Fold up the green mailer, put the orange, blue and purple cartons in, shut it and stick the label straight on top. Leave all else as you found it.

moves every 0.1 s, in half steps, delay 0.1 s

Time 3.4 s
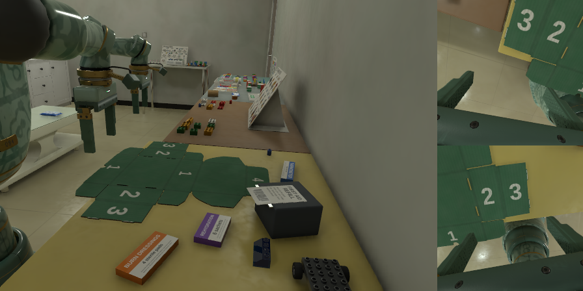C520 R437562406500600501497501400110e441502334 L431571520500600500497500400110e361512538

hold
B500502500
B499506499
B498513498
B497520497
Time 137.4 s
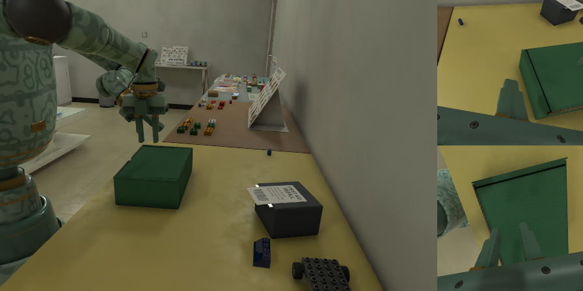C520 R456573444506600500600494493030e426498379 L458574477574561473455516412000e407537563

R589480418503490460500 L502462526531556532500
R590478417502490459500 L502460529531556532500
R592478416502488459500 L502460529531556532500
R590478417502488459500 L500460530531556532500
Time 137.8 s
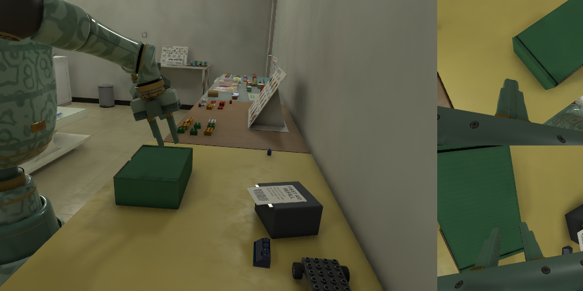C520 R474569427533594503594467499030e423497364 L459567483546582466421521443000e411517570

R590478417502490459500 L500460530531558532500
R590476417503490458500 L498458531533558530500
R589476418503490458500 L500460530532554529500
R588476417503488458500 L502464529526548525500
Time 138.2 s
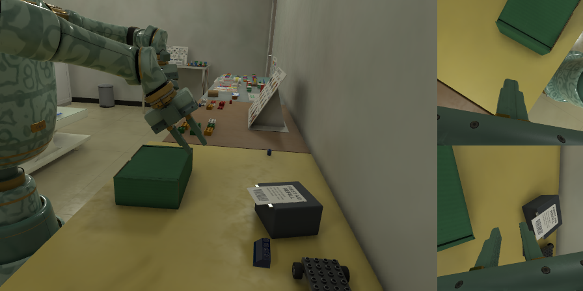C520 R494564410559581508580441506030e416501351 L459559489515596475402511484000e417507567

R586476418503488460500e477522470 L502478519516528515500
R581476424501490462500e483520480
R548484454501494474500 L498498501501502502500
hold
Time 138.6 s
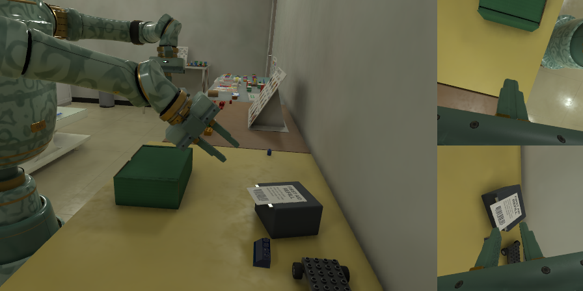C520 R512559392578561514560421511030e411506345 L459554493499599486400500507000e421502563

hold
hold
hold
hold
R501500502
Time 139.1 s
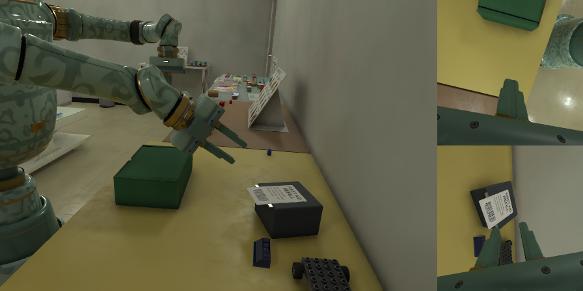C520 R514559390581557515556418511030e411507344 L459554493498599486400499507000e422502563

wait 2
R498498501
hold
R498500501 L498502501
R501512502e500528497 L500512500e503512500
R501532502501500502500e498564494 L500530500e507532502
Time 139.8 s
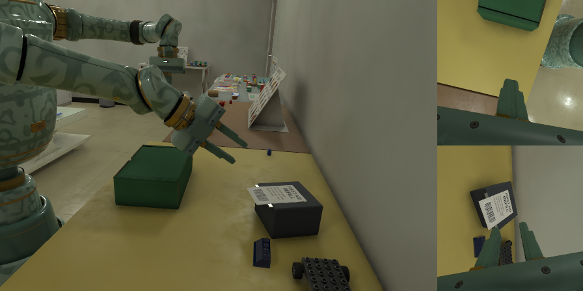C520 R514559390581557515556418511030e411507344 L459554493498599486400499507000e421502563

R500550500e496586491 L500544500501500502500e510548503
R500548500e496588491 L500548500e510550503
R499540498e496584491 L497542500e508548504
R497524500e497572492 L497526500e506538505
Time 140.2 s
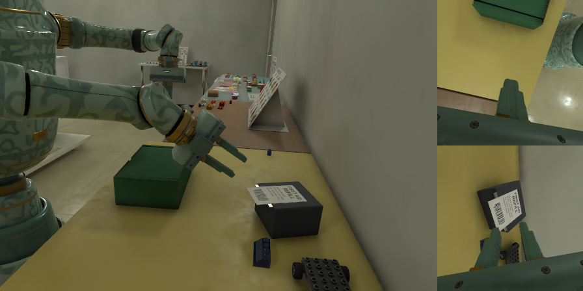C520 R515568391580558515557418510030e410523343 L460563493498599486400499507000e423511563

R498506501499500498500e495548496 L498508501500500497500
Re496522501
hold
R497500500
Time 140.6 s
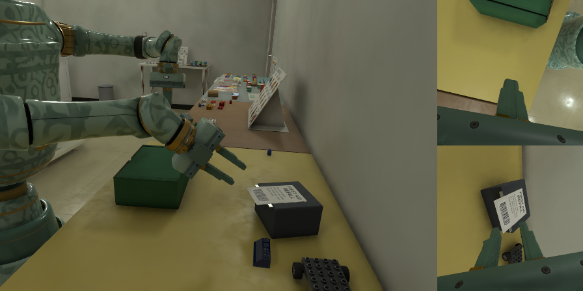C520 R515570390580557515556418511030e410533342 L460566494499599486400500507000e424516564

hold
R502506499502500496500
R505522504505500474500e476558505
R508540507511500452500e450622523
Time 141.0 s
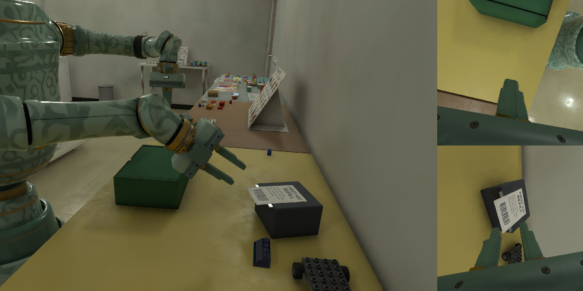C520 R515571390581556515555417511030e409534342 L459566494499599486400500507000e424516564

R507550510514498442500e431658552
R506546505513498440500e426662591
R513540500508500451500e445630616
R526534501505502466500
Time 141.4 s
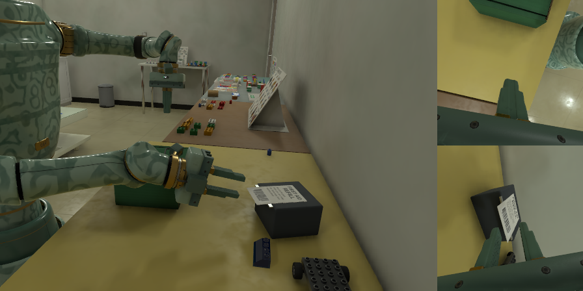C520 R517579392596521520521402503030e398561352 L459566494499599486400500507000e424516564

R539522506503502480500
R544512512
R536502511
hold
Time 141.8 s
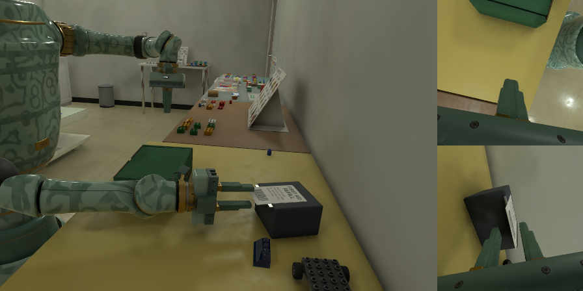C520 R524585392598505519505400501030e399570372 L459566494499599486400500507000e424516564

R503498500
hold
hold
R500498500500500500470 L513506460
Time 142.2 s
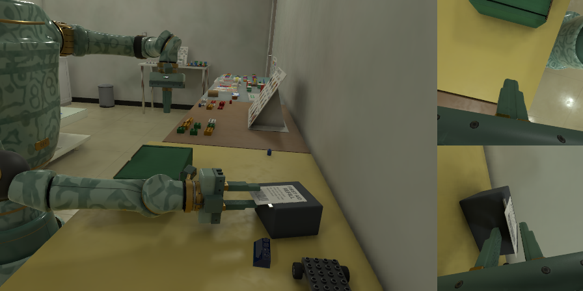C520 R527585393598505519505400501030e402569374 L459566494499599486400500507000e424516564

R499498498 L526512421
L533516400
L534514402
R500504497 L534514405
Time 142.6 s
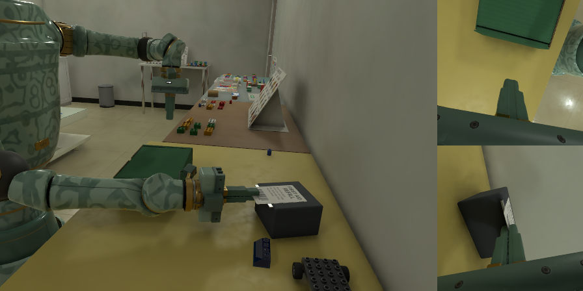C520 R527584393598504519504400500000e402569374 L464569478498599487400499507000e432517553

R500502497 L530514413
R499494496 L518510444
R496484495 L506502478
R494466495 L500498497
